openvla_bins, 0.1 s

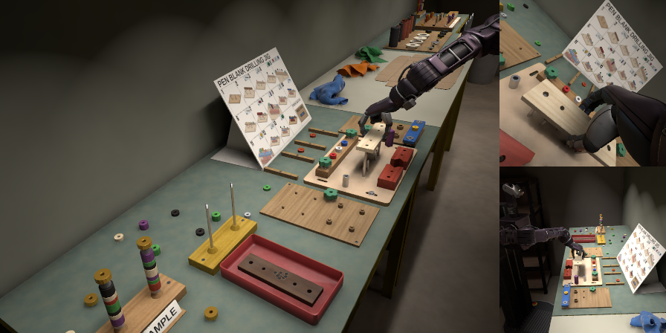R 354 -90 1085, 5 86 52, -84 -24 48, 41, tips 12 12 104, 19 65 105, 5 65 105, -9 36 47, -19 35 42. Base. Camera 588, -5 -86 -51

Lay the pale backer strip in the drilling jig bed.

128 129 129 128 128 128 82 128 128 128 128 128 128 128 128 128 128 128 128 128 128 128 128 128 128
